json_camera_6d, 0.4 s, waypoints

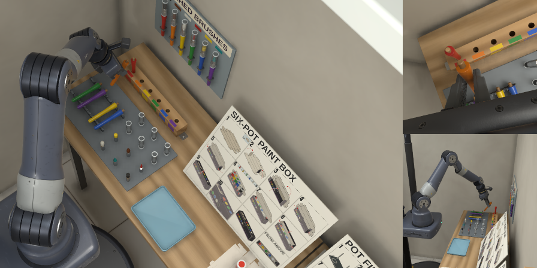R -251 -202 1619, 30 21 93, 53 77 -35, 14. Base. Camera 1509, 11 -44 -89
{"arm": {"position": [-0.251, -0.202, 1.619], "rotation": [0.794, -0.597, -0.118, 0.531, 0.774, -0.345], "gripper": 0.014}, "base": [0.000, 0.000, 0.000]}

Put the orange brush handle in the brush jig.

{"arm": {"position": [-0.210, -0.208, 1.606], "rotation": [0.673, -0.600, -0.434, 0.496, 0.800, -0.337], "gripper": 0.000}, "base": [0.000, 0.000, 0.000]}
